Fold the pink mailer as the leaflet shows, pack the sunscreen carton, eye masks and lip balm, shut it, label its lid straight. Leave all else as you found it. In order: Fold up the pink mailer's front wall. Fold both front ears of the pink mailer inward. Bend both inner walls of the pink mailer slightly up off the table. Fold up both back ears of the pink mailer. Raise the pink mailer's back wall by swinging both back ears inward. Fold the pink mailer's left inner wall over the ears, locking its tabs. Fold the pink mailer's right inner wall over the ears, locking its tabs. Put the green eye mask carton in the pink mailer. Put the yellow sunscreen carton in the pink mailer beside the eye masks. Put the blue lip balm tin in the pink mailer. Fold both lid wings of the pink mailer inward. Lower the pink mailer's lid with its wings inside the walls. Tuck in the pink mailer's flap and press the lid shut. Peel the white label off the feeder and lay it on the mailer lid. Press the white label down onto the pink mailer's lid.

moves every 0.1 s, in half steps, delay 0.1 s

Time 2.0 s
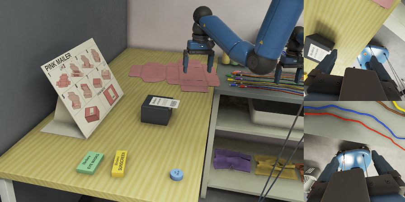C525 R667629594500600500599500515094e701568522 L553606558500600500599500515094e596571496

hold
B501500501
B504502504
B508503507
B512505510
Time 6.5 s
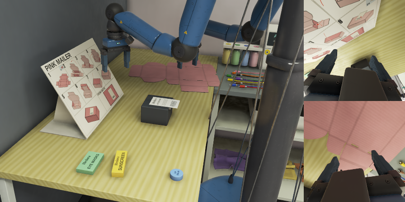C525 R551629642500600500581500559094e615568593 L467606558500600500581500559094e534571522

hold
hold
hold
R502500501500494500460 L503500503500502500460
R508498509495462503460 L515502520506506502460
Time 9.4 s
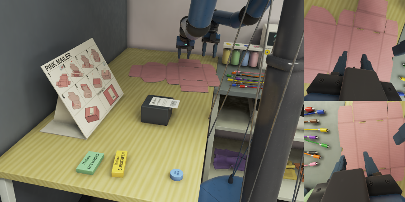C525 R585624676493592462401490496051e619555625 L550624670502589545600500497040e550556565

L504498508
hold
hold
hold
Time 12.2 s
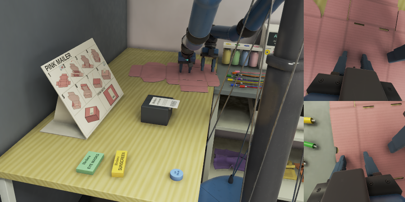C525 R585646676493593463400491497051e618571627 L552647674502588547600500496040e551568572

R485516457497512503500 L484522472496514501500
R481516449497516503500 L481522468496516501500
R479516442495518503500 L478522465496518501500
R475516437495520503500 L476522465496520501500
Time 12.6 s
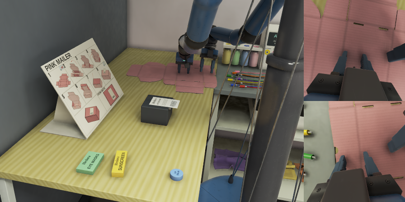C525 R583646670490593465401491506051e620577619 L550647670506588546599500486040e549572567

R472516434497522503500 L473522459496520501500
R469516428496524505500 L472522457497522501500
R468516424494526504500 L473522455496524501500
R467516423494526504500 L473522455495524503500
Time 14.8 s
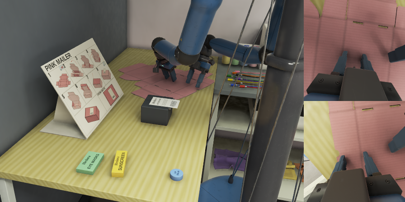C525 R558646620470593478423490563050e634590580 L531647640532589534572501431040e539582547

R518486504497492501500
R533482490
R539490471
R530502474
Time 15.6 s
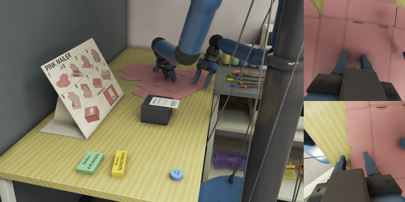C525 R567646615470592476421490561051e640590574 L531647640532589534572501431040e539582547

R472504527500500500500 L510536484
R475500523503500503500 L512536483
R487494513506500506500
R487482513512500515500
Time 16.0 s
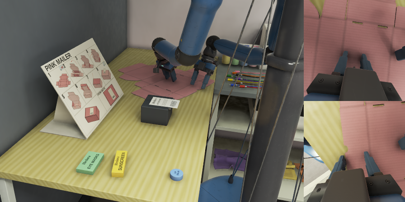C525 R564647617471592475421492561054e638590576 L531647640531588535572502431037e539583546

R485470512518500523500
R482460515520500528506
R478454520520500528500
R470452526520500528500
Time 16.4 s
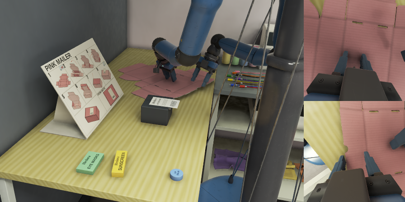C525 R564642617461590483423477559055e643590571 L531647640531589535572502431037e539583546

R464456532517500525500
R456464538513500517500 L511536487
R450474542511502512490 L510536489
R450492542 L504532493
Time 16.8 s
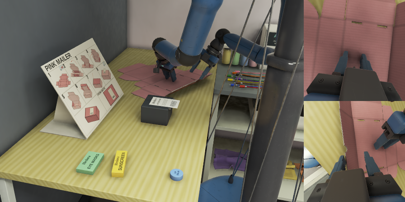C525 R560631621450586491426463556054e644589570 L531647640530589535573503431036e539583546

R453510539504500508484 L501530496
R458526537 L501530496
R464536532501500503490 L501528496
R473546525
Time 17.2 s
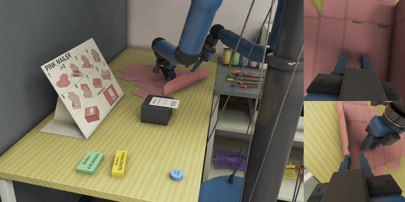C525 R551628629446584495428457555028e638590576 L531647640531589534572501431040e539582547

R478550520
R485556514492500491500
R488556511489500488497
R485540514489500488500
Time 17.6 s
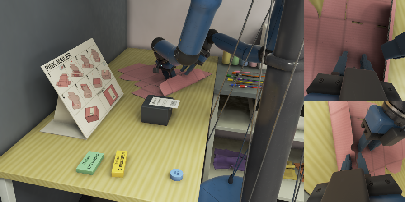C525 R546636633447585494428459555019e633590581 L531647640532589534572500431040e539582546

R485540512488500485500
R488542511491500484500
R491544509492500487500
hold
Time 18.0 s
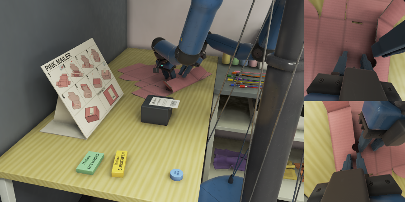C525 R544641635455589487424470558015e627588587 L531647640531589534572501431040e539582547

hold
R497524503
hold
hold
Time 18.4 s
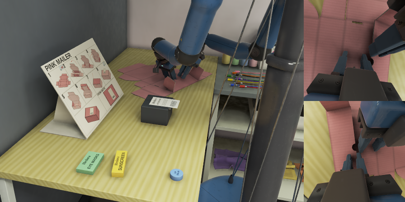C525 R544642636457589486424473559015e625588589 L531647640531589534572501431040e539582547

hold
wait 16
R499522504
R500512500504500506500
R503500499509500511500
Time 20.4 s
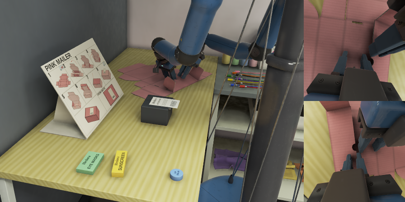C525 R544642635456589487424471558015e626588588 L531647640532589534572501431040e539582547

R509482492508500509500
R518466485 L501526496496496501492
R527462477 L501514496489462496500
R530466474 L501500496479424493500
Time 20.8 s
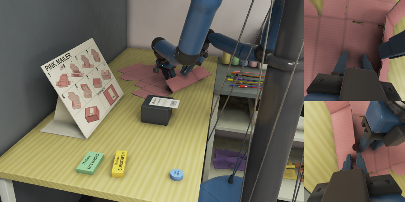C525 R547636633452587490425466557016e631589584 L531647640530589534576499435040e539582547

R532472473 L502476494474408489500
R533476471499500502516 L501450496474404489500
R525474475 L499436496476404490500
R514466484 L499436491476404490500
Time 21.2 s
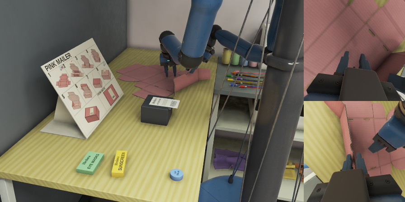C525 R554630627452587490426465557016e637590577 L531639639513594532599486500032e543584543

R508470496492522493500 L492442480475400487500
R509488505478564484500 L482452466475398487500
R514500509469594479500 L476468452479396489500
R521504511468602477500 L474486441489394488500
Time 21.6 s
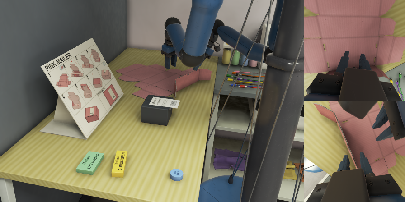C525 R556625627456590495446478582032e638590576 L528627634501598519569485571032e544583545

R525502515470602477500 L476498433495394490500
R527502513468602477500 L485502432497394491500
R527504515468604477500 L494504430497394491500
R526504517468604477500 L502504431497394491500
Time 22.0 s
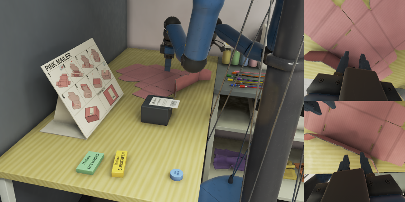C525 R562625630473596501520505598032e636590577 L524626619496599514494486599032e545586537

R527504515472604482500 L510504432497394491500
R527502515480606489500 L517506432495394490500
R528502516487608494500 L518504432495394490500
R529502514489608496500 L518502432497394491500
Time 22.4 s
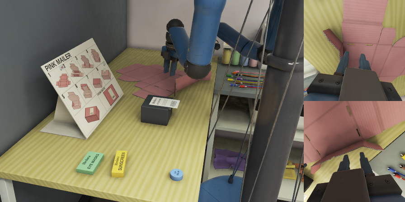C525 R568626633484599500585514550032e633590581 L526627603495600507423492563032e548589526

R527502515491610497500 L518504432499410491500
R527504515491610495500 L518506432497438495500
R527504515491610495500 L516504440497466497500
R527504515491610495500 L513502454499486497500
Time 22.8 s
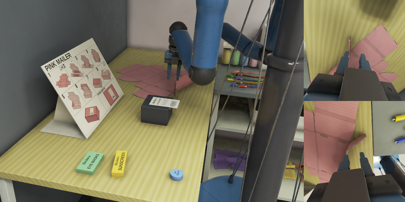C525 R574627637489599504594512468032e635590580 L531627588497600503400497509032e551590514

R527502515491608495500 L509502473
R527502515491608497500 L503502491
R526504517492594497500
R526502517495564496500
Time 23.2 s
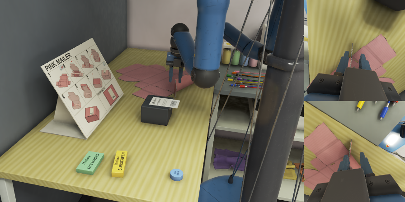C525 R580627640495600503541505409032e634590581 L532628583498600502400497506032e553590507

R523502514497536497500 L500500500
R518502510
R511500506
hold
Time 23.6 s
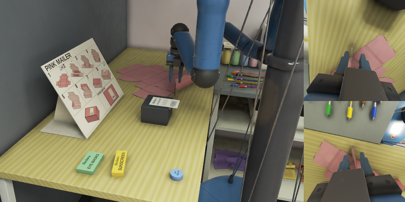C525 R585628643498600502518502402032e634590581 L532628583498600502400497506032e553590507

hold
hold
R494520506498498499500 L507520498498492499500
R490540511499494497500 L514540496499484497500
R492542510 L509544497499488497500
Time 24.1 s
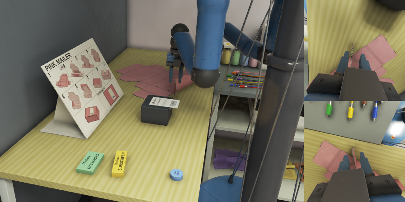C525 R584629644498600502519502402032e634590582 L533629583498600502400498503032e553590507

R497536503500498500468 L503534499500496500468
R500520500 L500520500
hold
R501500498
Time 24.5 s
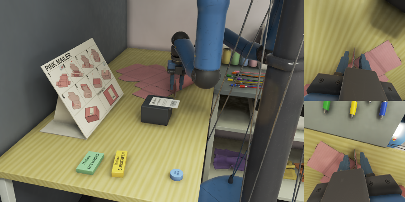C525 R583637645499600501521502402027e633589582 L534637583498600501400498498032e553590505

hold
hold
hold
hold
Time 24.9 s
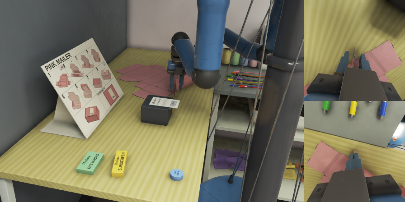C525 R583637645498600501521502402002e633589582 L534637583498600501400498498031e553590505

hold
hold
hold
hold
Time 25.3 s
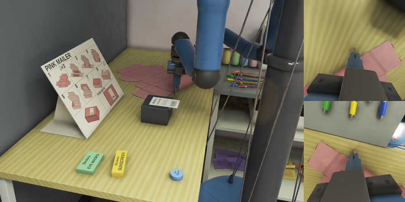C525 R583637645498600501521502402002e633589582 L534637583498600501400498498002e553590505

R499500502500496500500 L498500499500504500500
R496500513500474500500 L487500502500528500500
R489500526501446498500 L473498506500554500500
R480500533501424498500 L460498512499578502500
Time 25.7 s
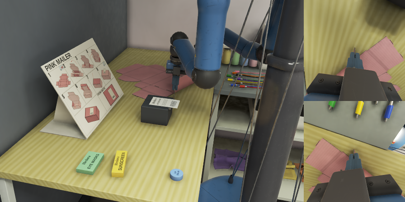C525 R583637647498600502535502406002e633589583 L532637583498600501401498513002e553590506

R473500535502408501500 L455498521499594502500
R465500530504402501500 L458498530501600504500
R458498524504400501500 L464498539501602504500
R456498513504400499500 L472498545501602504500
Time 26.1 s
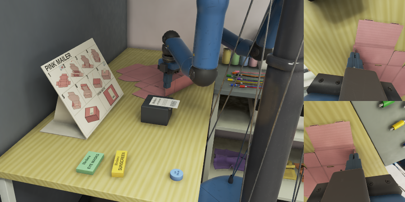C525 R576637655498600503587503451002e627588590 L522637587497600502433497575002e552590511

R452498505504402499500 L480498548500602506500
R449498496504402499500 L489498551498602506500
R449498487504402499500 L499498554497602503500
R453498478503404497500 L509498554497600503500
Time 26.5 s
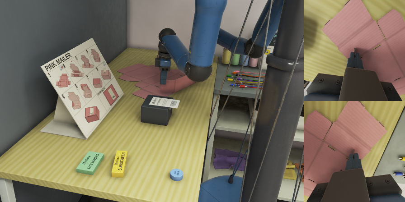C525 R566636655496600504597503525002e622586594 L518636598496600503507497600002e548589521

R457500471503404497500 L517498550497600503500
R464500463503404497500 L528500543497600503500
R472500457503404497500 L536500537499600504500
R480500451503404497500 L543500529499600504500
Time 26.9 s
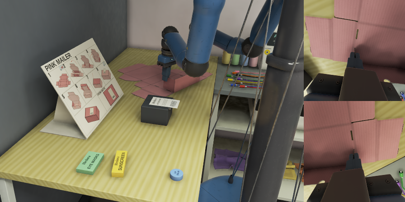C525 R557636648497600504554499584002e619586594 L523636609496600503575501566002e546588530

R488502447503404497500 L546500520497600503500
R498502449503402497500 L547502510497600503500
R506502449503404497500 L548502501497598503500
R512502458503418497500 L542502493497584503500
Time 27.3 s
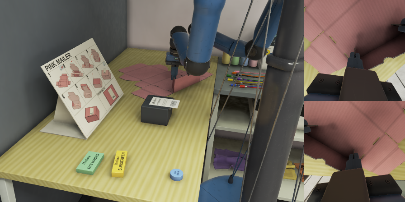C525 R555636637496600504482495598002e621587589 L533636612496600503600504495002e548588532

R513502468501436496500 L533502490497566501500
R510502484501464496500 L517502493497538501500
R503500499501492498500 L503500499500508500500
R493500515500528500500 L486500504501472498500
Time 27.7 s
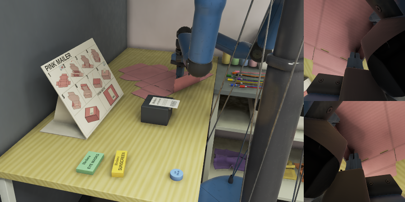C525 R557636631496600503445495584002e625588585 L539637611496600504589505456002e550588530

R488500530497558501500 L470498509501442498500
R488498542497582501500 L456498506503416497500
R493498552497600503500 L446498499503398497500
R504500558496608501500 L442500489501392496500
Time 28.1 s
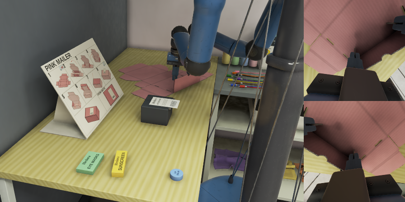C525 R555636638496600503492497600002e621587588 L532636612497600503600503505002e548588532

R511502554494604498500 L447502482498396493500
R517502544494586498500 L458502480499414496500
R515500530498564499524 L473500480500438500524
R510500514500534500500 L487500487500466500500
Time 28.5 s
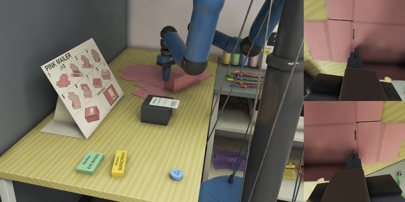C525 R557636649498600501560500580002e617585595 L522637608499600501572500570002e545587532

R505500504502510501500
L500498500
hold
hold
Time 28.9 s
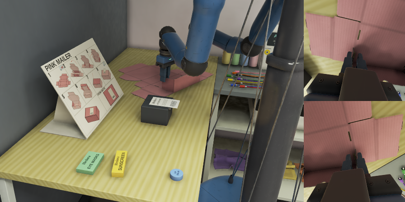C525 R558637650498600501568500574026e618585595 L521637607499600501565500576026e545588531

R500494500 L500496500
R501472498 L500472500
R502452501500500500540 L499452497500500500540
R510462514498500499540 L487462487503500499540
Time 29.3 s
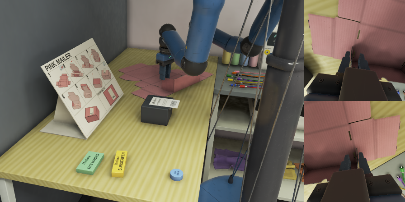C525 R558632650498600502568500574026e618585595 L521632608499600501565500576026e545588532

R521482530496498501540 L473484474503500499540
R537498553495498503540 L451500456501502496540
R549508573497500503540 L435506442501502496539
R556512580497500501534 L429512436501500496500
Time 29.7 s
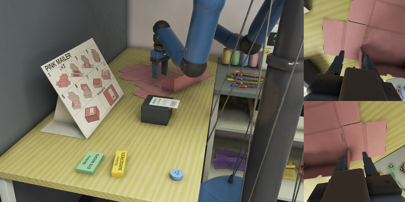C525 R566630661497600498567503574060e618584601 L511630598501600503566497575066e544589527

R552518577496498501500 L430520439503500497500
R541542560 L445544450503502497500
R528564541497500501500 L463564466
R515564520 L482564485500500500500
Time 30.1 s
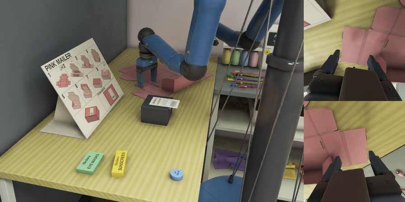C525 R575639675496600495566507575080e619581609 L498639587504600505566493575080e544589522

R503550503 L495550496500500500500
R499526497 L500528500
R499508497 L502508501
hold
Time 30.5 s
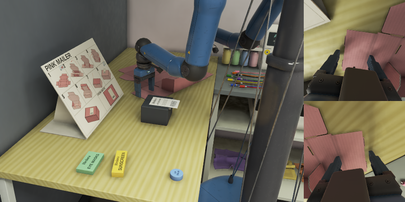C525 R576646676496600495566507574080e619581610 L498646587505600505566493575080e544589521

hold
R501510496 L502510501
R503520492 L506520502
R494514485 L514516509
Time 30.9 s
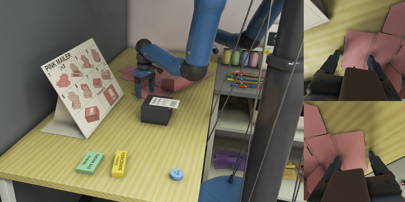C525 R576647675496600495566506575080e619581609 L498647587504600505566493575080e544589521

R485504480499500502500 L518504516
R488498485 L514498515503500499500
R494492494495500503500 L506492508503500497500
R492480493494500504500 L506478508506500494500
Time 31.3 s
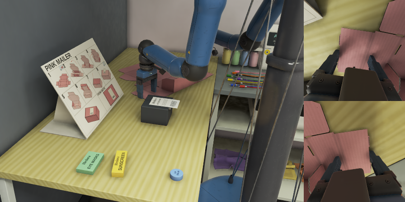C525 R575648673496600496566506575083e619582608 L500648589504600504566494575083e545589522

R491468491494500506500 L507466511508500494500
R489458484491500508500 L513458513509502492500
R484454478489500509507 L517452518509502491506
R476454471488500511500 L523450527512500489500
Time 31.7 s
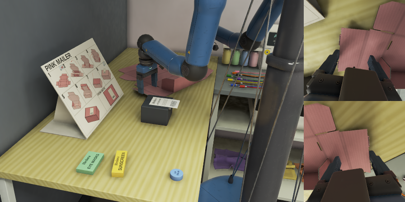C525 R574640672493599493566510574083e619582608 L501640590507599508566490574083e545589522

R471456467486500510500 L529454533512500489500
R468466464486498510500 L532462536512500489500
R473478468489498509500 L528476530509500491500
R494496494494500504500 L506496506504502495500
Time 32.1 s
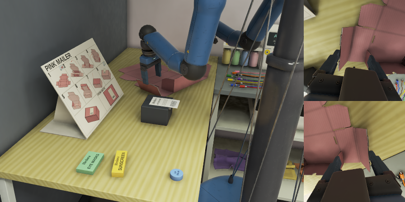C525 R568630666487598486565519573081e619582607 L506630596512598514565481574081e544589523

R517512518501500498500 L485510482499502502500
R520504522506500496510 L480504478496500505510
R509490516508500496490 L484490486494498504490
R487488515509500499500 L484488511494500504500
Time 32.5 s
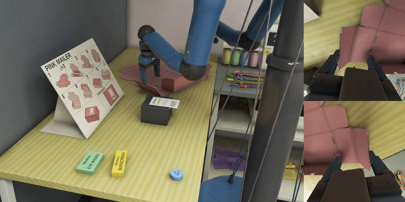C525 R571631668488599488565517574081e619582608 L504631593511599513566483574080e544589523

R459494516510502501500 L478496539494500504500
R427510524512502502500 L468512570494500504500
R403526533512502502500 L458526594494500504500
R396540533511500504500 L456540599494500504500
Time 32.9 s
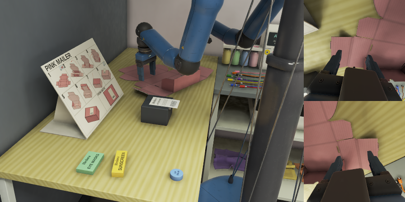C525 R559631673488599496566511574070e614579610 L498632604508599508566488574070e538587532

R408550528511500504500 L460552588496500505500
R447554518509502503500 L478556552499500504500
R484550505507502504500 L492550516499500504500
R501530498505500504500 L500530500
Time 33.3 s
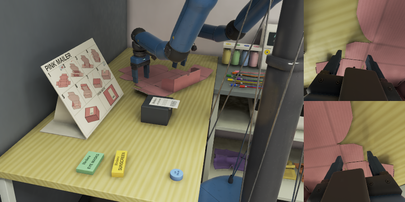C525 R543643678486599503566507574070e603572617 L491643620505600505566493575070e530580548

R503508497
hold
hold
R497512501 L501514503503500499500
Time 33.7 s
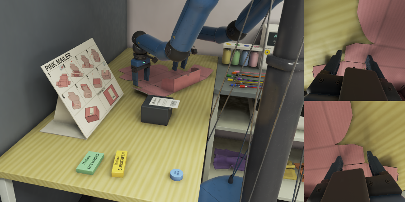C525 R543645678485599504566507575070e604572616 L491645620504600505566493574070e530579549

R496522499497502501500 L502522507
R491514491 L508514513
R485502482 L515502520
R486498485 L514498515
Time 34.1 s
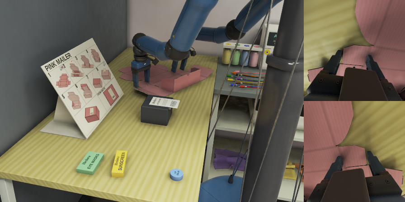C525 R542648676485599504567507574071e603571617 L492648621505600505566493574071e529579550

R492492493497500503500 L508490509503500497500
R492480493 L509478511506502496500
R491470489494498506500 L511468512506502494500
R487462481491498508506 L516460514507500492507
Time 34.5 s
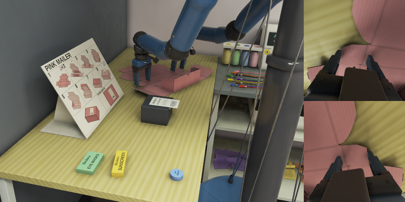C525 R541645676485599504567507574074e603572615 L493646623505600506567492574074e530579550

R482460477491500509490 L519456519509500491490
R479464474488500511500 L521460524512502489500
R477470473485500512500 L523466527515502488500
R472480470483500513483 L525474527515500488500
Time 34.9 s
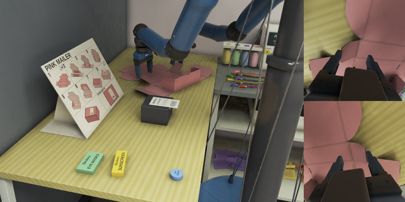C525 R538634673479598498566515574066e604573615 L496635626511599512566484574072e530579550

R472488470483500513474 L526484530513500487500
R470500465485500512500 L529496533513502487475
R469512466485500512490 L531506534513502487465
R471522467485500512500 L531520534513500487500
